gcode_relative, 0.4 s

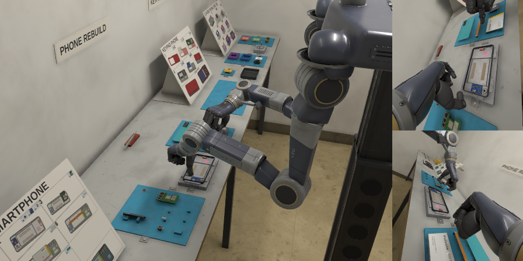R 421 -161 79, 24 47 -85, 39 75 53, 0, tips 21 44 80, 17 48 125, 6 43 74, -10 41 66, -22 39 60. L 458 62 57, 2 -1 -100, -65 76 -2, 24, tips 17 -20 106, 17 -74 108, 7 -44 74, -10 -40 66, -21 -39 60. Base. Camera 120 1131 849, 24 -84 -49, -96 -29 2

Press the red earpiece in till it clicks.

T1 G91 G1 X6.4 Y63.6 Z-24.1 A-7.6 B4.1 C-0.1 S0.0
T2 G91 G1 X16.8 Y77.7 Z-2.7 A-0.8 B0.0 C-26.7 S24.4
